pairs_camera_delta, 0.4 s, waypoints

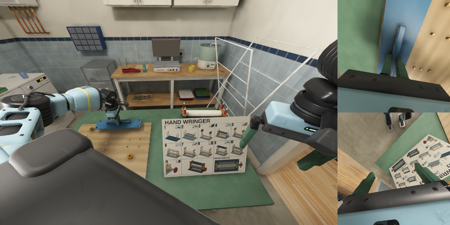R 247 96 270, 0 77 64, -89 -29 35, 110. L -346 65 771, -1 76 65, 5 64 -76, 14. Base. Head 27 40. Camera 1441, 0 -77 -64

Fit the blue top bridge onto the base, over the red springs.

R: position x=+0 y=+1 z=+0 | L: position x=+2 y=-129 z=-107 rotation rx=+0.0 ry=-0.2 rz=-0.3 grip=-7 | base forward=+0 left=+0 turn_left=+0.0
